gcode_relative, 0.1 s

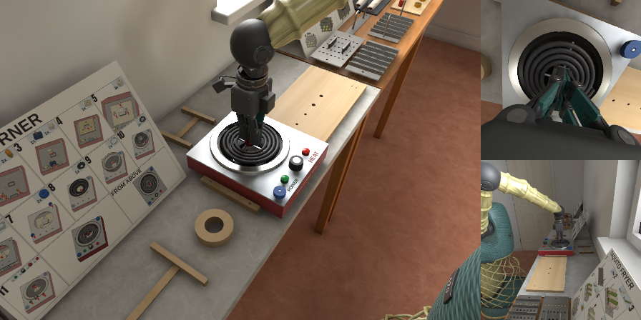R 668 -123 87, -1 0 -100, 0 -100 0, 0. Camera 355 396 664, 37 -57 -74, -83 -56 1

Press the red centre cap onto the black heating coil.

G91 G1 X0.0 Y0.2 Z-2.5
